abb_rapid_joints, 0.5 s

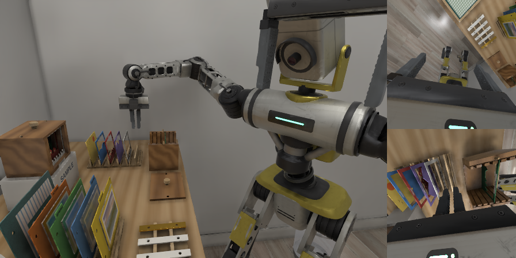R joints 48 116 -51 103 -73 87 -63, 255 -548 156, 0 1 -100, -84 55 1, 10. L joints 156 21 -125 78 -32 102 -136, 382 130 415, 0 0 -100, 0 -100 0, 110. Torso joints 337. Base. Camera 656 228 448, -64 -69 -33, -74 67 4
T_ROB_R: MoveAbsJ [48.2,115.6,-50.7,103.3,-73.1,86.9,-63.5], vmax, fine, tool0;
T_ROB_R: g_MoveTo 10.0;
T_ROB_L: MoveAbsJ [156.3,21.1,-124.8,78.2,-32.1,102.4,-136.2], vmax, fine, tool0;
T_ROB_L: g_MoveTo 110.0;
Set_torso [336.6];
Set_base [0.0,0.0,0.0];

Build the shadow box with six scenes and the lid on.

T_ROB_R: MoveAbsJ [45.7,110.3,-48.7,96.2,-76.0,87.5,-65.8], vmax, fine, tool0;
T_ROB_L: MoveAbsJ [156.3,21.1,-124.8,78.1,-32.1,102.4,-136.2], vmax, fine, tool0;
Set_base [-0.2,0.1,0.0];
